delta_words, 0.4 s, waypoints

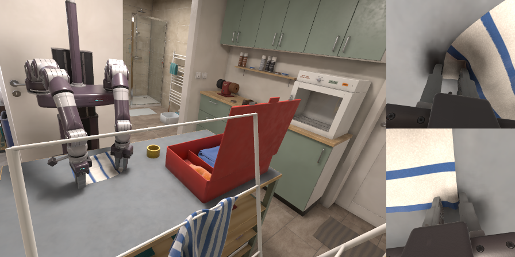R -413 608 697, -3 100 3, 69 4 -72, 27. L -287 608 849, -4 100 1, -100 -5 6, 27. Base. Camera 1462, 5 38 92, 99 -13 0

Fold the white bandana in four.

R left 3 up 1 away 3 tipaway 1 close 7 L left 5 down 1 tipleft 1 close 7 B500500500
